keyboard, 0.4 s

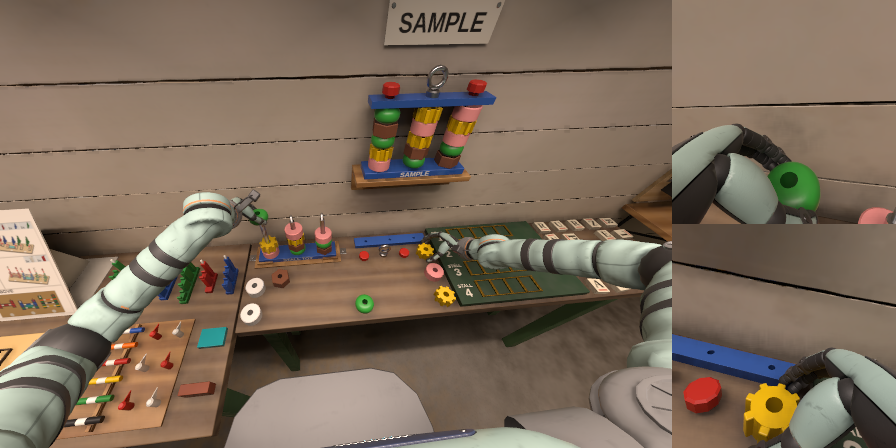R 304 609 437, -57 82 4, 8 0 100, 63, tips 13 1 104, 18 77 106, 3 77 105. L -211 437 427, 44 83 34, 65 -3 -76, 44, tips 13 -11 105, 17 -67 105, 3 -68 105. Base. Head -6 46. Camera 633, 0 74 67, 100 0 0

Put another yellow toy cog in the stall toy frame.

R> f1 L> f54 s1 x15
